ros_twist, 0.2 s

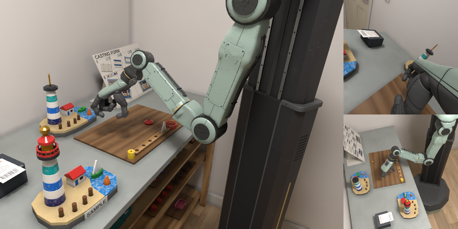R 328 -401 130, 2 8 -100, 76 -65 -3, 28, tips 22 23 128, 22 89 130, 8 52 89, -13 48 79. Base. Camera 692 549 634, -51 -74 -43, -84 54 6

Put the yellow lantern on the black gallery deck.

twist: {linear: {x: -0.064, y: 0.198, z: -0.100}, angular: {x: 0.07, y: -0.03, z: 0.30}}
gripper: {position: 0.028}
thumb: {thumb_x: 0.000, thumb_y: 0.000, thumb_z: 0.000}
index: {index_x: 0.000, index_y: 0.000, index_z: 0.000}
middle: {middle_x: 0.000, middle_y: 0.000, middle_z: 0.000}
ring: {ring_x: 0.000, ring_y: 0.000, ring_z: 0.000}
cmd_vel: {linear: {x: 0.000, y: 0.000}, angular: {z: 0.00}}
